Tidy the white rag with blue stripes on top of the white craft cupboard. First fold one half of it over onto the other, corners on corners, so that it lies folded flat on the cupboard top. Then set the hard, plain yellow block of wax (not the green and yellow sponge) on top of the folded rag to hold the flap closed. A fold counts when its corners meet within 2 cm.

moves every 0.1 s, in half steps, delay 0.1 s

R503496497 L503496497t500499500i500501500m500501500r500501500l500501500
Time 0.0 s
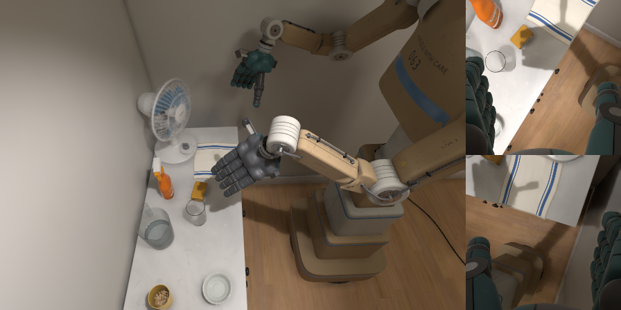C553 R511687477469591472470518594156t500404681i543593684m514593684r486593684l457593684e610653505 L504680369469591528583511555156t500597680i543407683m514407683r486407683l457407683e598657339

R502488492508484509500t500506500i500494500m500494500r500494500l500494500 L509496492499500502500t500494500i500506500m500506500r500506500l500506500
R502476486519460519500t500511500i500489500m500489500r500489500l500489500 L516492484496498505500t500488500i500512500m500512500r500512500l500512500
R502468480526446525500t500511500i500489500m500489500r500489500l500489500 L521490475494498506500t500488500i500512500m500512500r500512500l500512500
R502466475526442525500t500510499i500489500m500489500r500489500l500489500 L521490475494498506500t500490500i500511500m500511500r500511500l500511500
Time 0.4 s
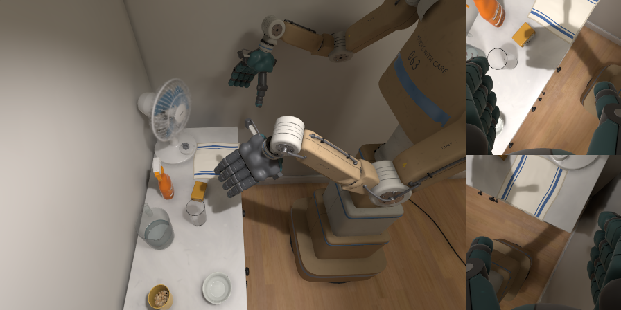C553 R510683474465590475446503584145t500413681i543583684m514583684r486583684l457583684e610654504 L506679366466591526582515556144t500587681i543417684m514417684r486417684l457417684e601659338

R501468477528442524500t500509499i500489500m500489500r500489500l500489500 L521492475494498506500t500490499i500511500m500511500r500511500l500511500
R500468479529444520500t500509499i500489499m500489499r500489499l500489499 L521492475494500506500t500490500i500511500m500511500r500511500l500511500
R501468477530444518500t500510499i500497499m500497499r500497499l500497499 L521492475494500506500t500490500i500511500m500511500r500511500l500511500
R501470477531442520500t500503500i500496500m500496500r500496500l500496500 L521494475496498505500t500490500i500511500m500511500r500511500l500511500
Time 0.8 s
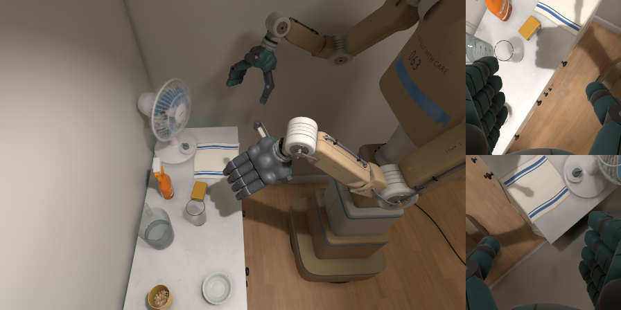C553 R510677470462590479417477552122t500423681i543571683m514571683r486571683l457571683e608655500 L510677361462590521580521556120t500576681i543430684m514430684r486430684l457430684e606661337

R500470479531442520500t500504500 L521494475496498505500t500490500i500511500m500511500r500511500l500511500
R501470477531442520500 L521494475494498505500t500490500i500510500m500510500r500510500l500510500
R501470477531444522500t500513501i500495500m500495500r500495500l500495500 L521494475494498506500t500490500i500504500m500504500r500504500l500504500
R502472480531444520500t500501500i500500499m500500499r500500499l500500499 L521494475494498506500t500495500i500499500m500499500r500499500l500499500
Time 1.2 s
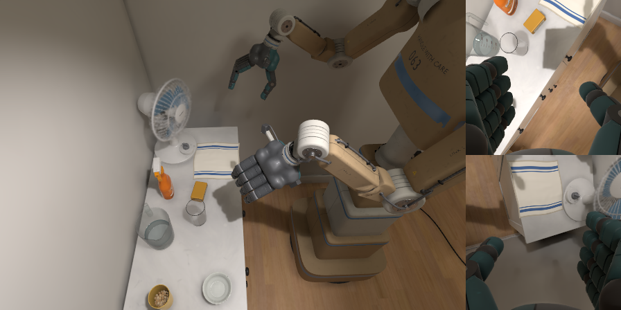C553 R509671465456588482410456505115t500428681i543569684m514569684r486569684l457569684e607657495 L514677355457589517578527556099t500566681i543441684m514441684r486441684l457441684e611664335

R502472480534444519500t500511501i500495500m500495500r500495500l500495500 L521494473494498505500t500494500i500503500m500503500r500503500l500503500
R499472477536442518500t500497499i500501500m500501500r500501500l500501500 L521496475494498505500t500500499i500502500m500502500r500502500l500502500
R499474477537442516500t500497499 L521498475496500505500t500497500i500503500m500503500r500503500l500503500
R501472477537444516500 L521498475496500505500i500501500m500501500r500501500l500501500
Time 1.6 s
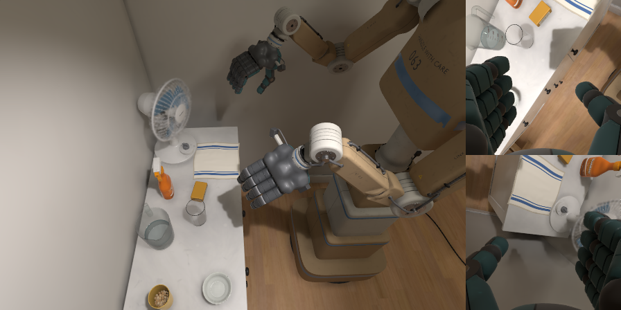C553 R509666461452586485425451455111t500431681i543568684m514568684r486568684l457568684e605658489 L518676350454588513576532556094t500563681i543443684m514443684r486443684l457443684e616666333

R502472480537446516500 L521498475496498507500t500486500i500505500m500505500r500505500l500505500
R500474479537446516500 L522498476494498506500t500498500i500501500m500501500r500501500l500501500
R500474479537446516500 L522498476494498505500t500494500i500503500m500503500r500503500l500503500
R500476479537448516500 L521498475496498505500t500503500i500498500m500498500r500498500l500498500
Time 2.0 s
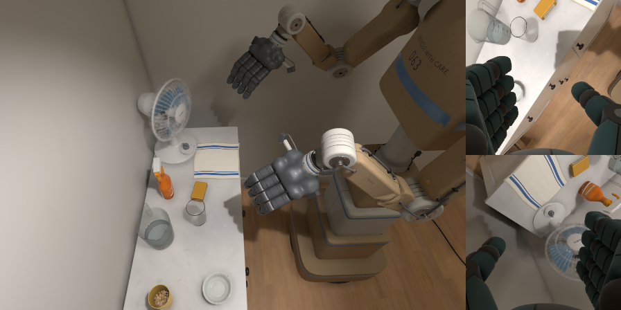C553 R508661457448584488457462418114t500429680i543568684m514568684r486568684l457568684e603659482 L522676345450586510574537556086t500557681i543445684m514445684r486445684l457445684e622668330

R501476477539446515500 L521498475496498505500
R501476477542446513500 L521498475496500505500
R500476479542446513500 L521500475494500505500
R500476479541446511500 L520500477496498505500
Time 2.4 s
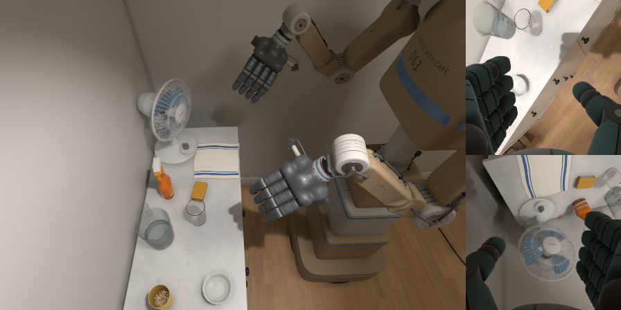C553 R508656452443582492498488401114t500428680i543568684m514568684r486568684l457568684e602661473 L526676339446584507572542555089t500559681i543444684m514444684r486444684l457444684e628669326

R502478482542446507500 L520500477496498505500
R502478482542448507500 L520502477497498503500
R500478479542448507500 L520502477497498503500
R500480479543446510500 L522502476494500505500
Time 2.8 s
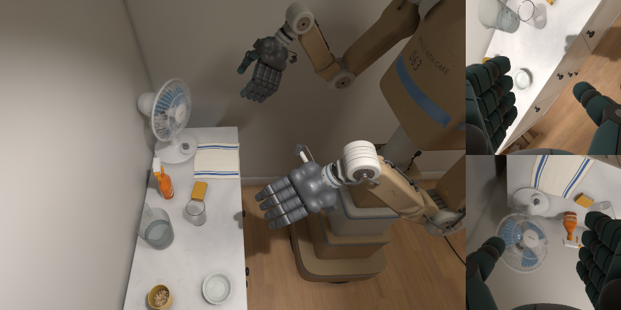C553 R508652448442582494537520409114t500428680i543568684m514568684r486568684l457568684e600660464 L530677334444582504570545555089t500559681i543444684m514444684r486444684l457444684e635669321

R500480481543446511500 L522502478496500505500
R502480482543448511500 L522502478496498505500
R502480482543450511500 L520502477496498505500
R500482481543450510500 L519504479497498503500
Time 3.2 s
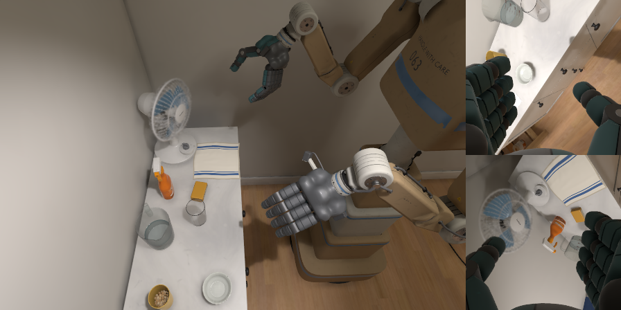C553 R507648443438579497565549442114t500428680i543568684m514568684r486568684l457568684e600660454 L534678328440580501568550554089t500559681i543444684m514444684r486444684l457444684e643669316

R500482481546448508500 L519506479497498503500
R500482481546448506500 L519504479497500503500
R502486488534462505500 L516502484497500503500
L508498494
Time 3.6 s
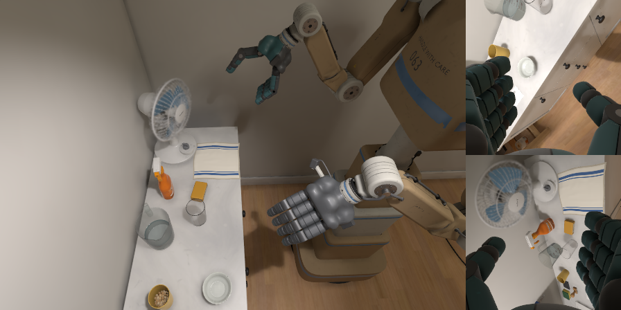C553 R507645439436577499576563485114t500428680i543568684m514568684r486568684l457568684e601659446 L537680323439579499566552553089t500559681i543444684m514444684r486444684l457444684e649667311

R503498503502498501500
hold
R501498503500500500500
hold
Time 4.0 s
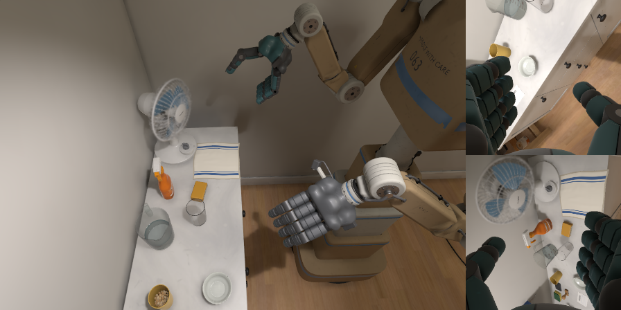C553 R506645439436577499576563487114t500428680i543568684m514568684r486568684l457568684e601659446 L537680323438579499566553553089t500559681i543444684m514444684r486444684l457444684e649667312

hold
L506494502
hold
hold
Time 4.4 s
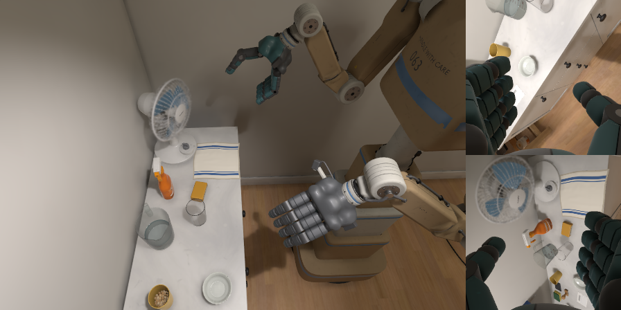C553 R506645439436577499576563487114t500428680i543568684m514568684r486568684l457568684e601659445 L537679323438579499566553553089t500559681i543444684m514444684r486444684l457444684e649667311

hold
hold
hold
R504502501 L504502501
R503508503e497510503 L504508501e492510499
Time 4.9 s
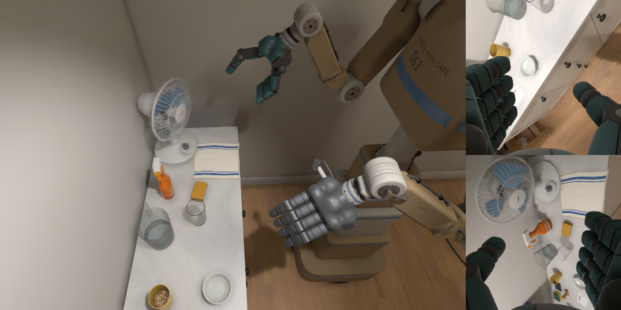C553 R506645439436577499576563487114t500428680i543568684m514568684r486568684l457568684e601659445 L537680323438579499566553553089t500559681i543444684m514444684r486444684l457444684e650667312

R503516503e494518505 L503514503e490520499
R503522503e492524504 L501520503e490528499
R501526503e495530503 L501526503e490532499
R503534503e495536503 L501534503e492538499
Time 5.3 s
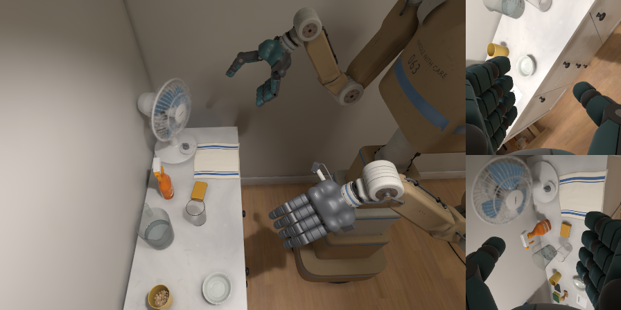C553 R506650439436577499576563487114t500428680i543568684m514568684r486568684l457568684e601664445 L537684323438579498566553553089t500559681i543444684m514444684r486444684l457444684e650673311

R503540503e497540503 L501540503e493542502
R504546501e502544501 L503546503e496544505
R504550501e504544499 L504548501e498544506
R503544503e499542502 L504542501e496542501
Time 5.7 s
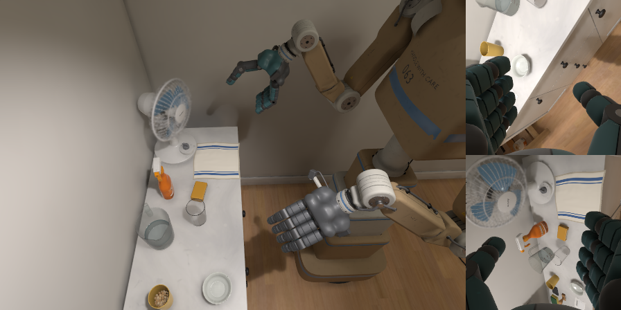C553 R507660439436577499576563487114t500428680i543568684m514568684r486568684l457568684e602674445 L537694323439579499566553553089t500559681i543444684m514444684r486444684l457444684e650682312

R501540503e497540503 L501538503e494542500
R501538503e494540505 L501538503e492542499
R501538503e494540505 L501538503e492542499
R503538503e495540503 L503538503e492542499
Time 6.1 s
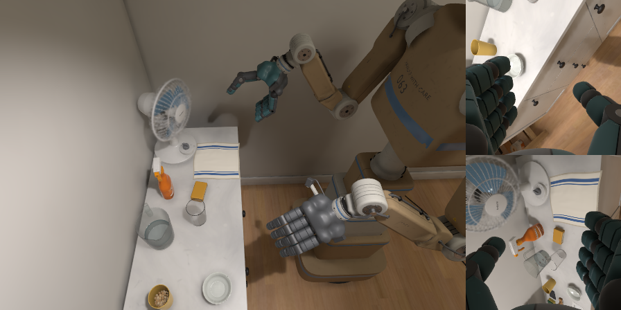C553 R507670439436577499576563487114t500428680i543568684m514568684r486568684l457568684e602683445 L537704323438579499566553553089t500559681i543444684m514444684r486444684l457444684e650691312

R504538501e495540503 L503538503e494542500
R504538501e495540503 L504538501e492542498
R501538503e495540503 L502538501e492542498
R501538503e494540505 L501538503e492540499
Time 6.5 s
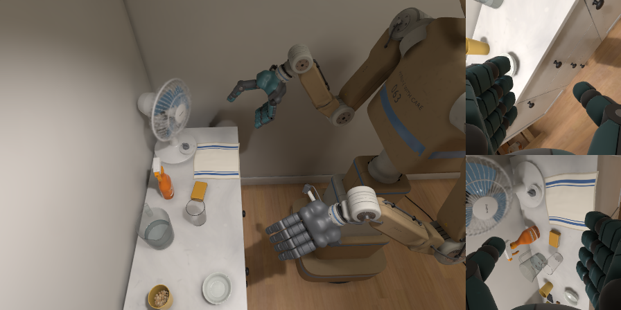C553 R507679439436577499576563487114t500428680i543568684m514568684r486568684l457568684e602692445 L538713323438579498566553553089t500559681i543444684m514444684r486444684l457444684e650700312

R501540503e497540503 L501540503e493542502
R503540503e497540503 L501538503e494542500
R504538501e495540503 L504536501e492540498
R504536501e493540502 L504536501e490540497
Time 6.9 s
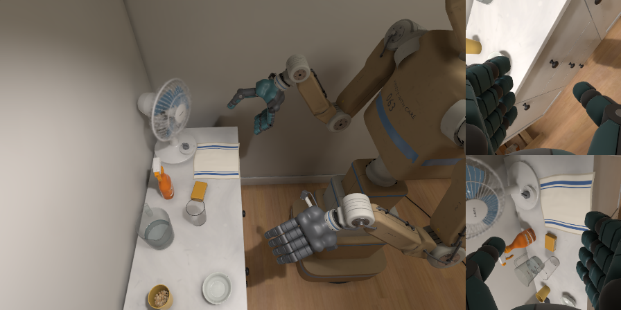C553 R507688439436577499576563487114t500428680i543568684m514568684r486568684l457568684e602701445 L537722323438579499566553553089t500559681i543444684m514444684r486444684l457444684e650709312

R502540501e495542503 L501540503e492542499
R501540503e495542503 L501540503e492542499
R501542503e497542503 L501540503e494542500
R503540503e495540503 L501538503e492540498
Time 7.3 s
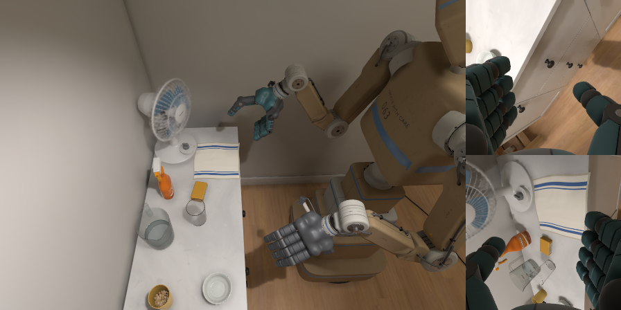C553 R506697439436577499576563487114t500428680i543568684m514568684r486568684l457568684e602711445 L537731323438579499566553553089t500559681i543444684m514444684r486444684l457444684e650719312

R503538503e495540503 L502536501e492542498
R504538501e495540503 L504538501e492540498
R502538501e493540502 L504538501e492542498
R501540503e493542502 L501538503e492542498
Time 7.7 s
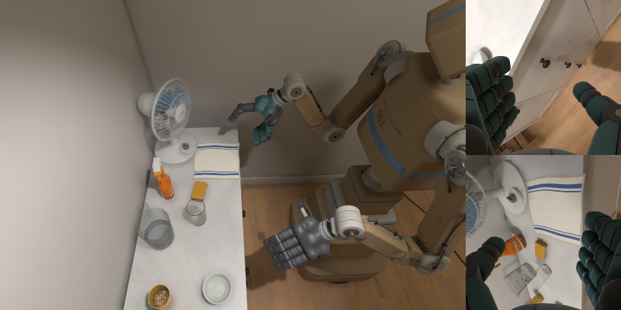C553 R507706439436577499576563487114t500428680i543568684m514568684r486568684l457568684e601720445 L538740323439579499566553553089t500559681i543444684m514444684r486444684l457444684e650728312

R501540503e494542505 L501538503e492542498
R503540503e495542503 L501540503e492542498
R504542501e496542501 L502542501e494542498
R502540501e493542502 L502538501e492542498
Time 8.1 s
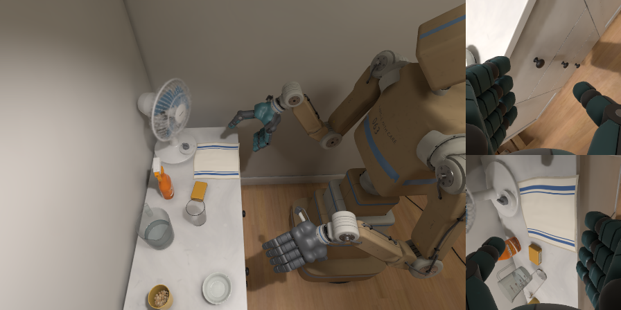C553 R507716439436577499576563487114t500428680i543568684m514568684r486568684l457568684e601730445 L538750323438579499566553553089t500559681i543444684m514444684r486444684l457444684e650737311

R502540501e493542502 L502538501e492542498
R501538503e492542504 L501538503e492542498
R503538503e492542504 L501538503e492542498
R503540503e495542503 L501540503e492542498
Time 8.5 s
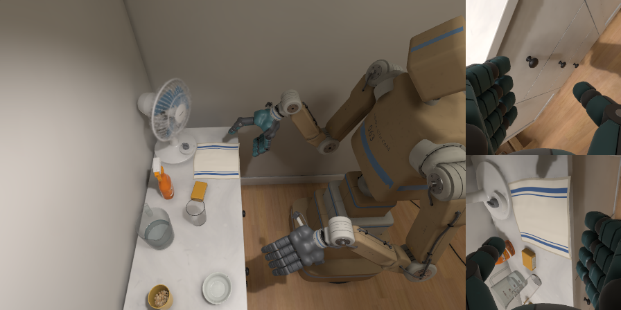C553 R506725439436577499576563487114t500428680i543568684m514568684r486568684l457568684e601739445 L538759323438579499566553553089t500559681i543444684m514444684r486444684l457444684e650746310

R502540501e493542502 L501540503e493542496
R502538501e491542501 L502536501e492542493
R502532501e486540504 L502530501e488540490
R501526503e484536505 L502526501e487536488
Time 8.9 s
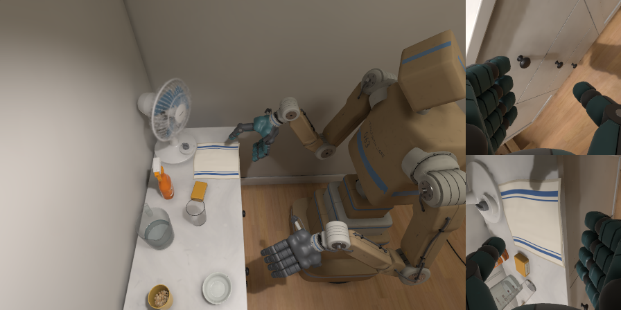C553 R507734439436577499576563487114t500428680i543568684m514568684r486568684l457568684e599749445 L537768323438579498566553553089t500559681i543444684m514444684r486444684l457444684e650755309

R501518503e488526505 L501520503e490526493
R502512501e495516503 L501512503e492516498
R502504501e497506501 Le494508500
hold
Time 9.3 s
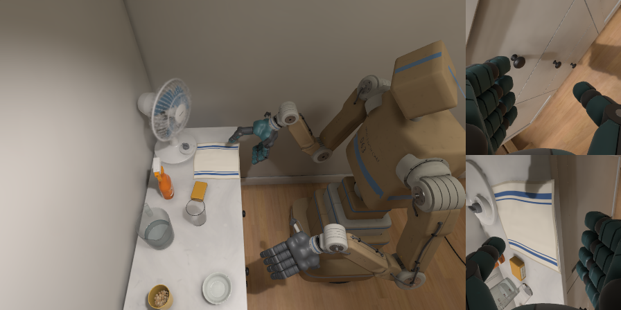C553 R506738439436577499576564487114t500428680i543568684m514568684r486568684l457568684e598753445 L537772323438579499566553553089t500559681i543444684m514444684r486444684l457444684e649759308

hold
hold
R493520496498498499500t500503500i500498500m500498500r500498500l500498500
R483538488498496499500t500509500i500492500m500492500r500492500l500492500
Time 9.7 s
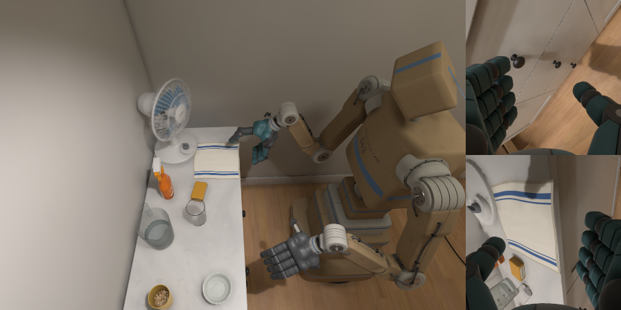C553 R506739439436577498576563487114t500429680i543568684m514568684r486568684l457568684e599753445 L537772323438579499566553553089t500559681i543444684m514444684r486444684l457444684e649759308

R481542488497496501500t500512500i500488500m500488500r500488500l500488500
R483538488497496501500t500512500i500488500m500488500r500488500l500488500
R485536489497496501500t500503500i500499500m500499500r500499500l500499500
R486534491497496501500t500513500i500496500m500496500r500496500l500496500
